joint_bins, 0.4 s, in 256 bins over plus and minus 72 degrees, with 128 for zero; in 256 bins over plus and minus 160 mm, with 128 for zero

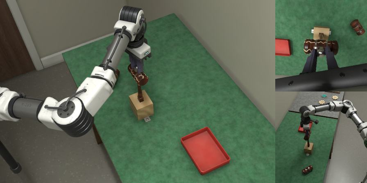R joints 47 99 -78 96 101 -101 -154, 756 13 264, 0 0 -100, -42 91 0, 23. Torso joints 645. Camera 557 -844 1189, 14 62 -77, 95 -30 -8

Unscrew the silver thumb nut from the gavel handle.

128 129 127 128 129 129 125 88 127
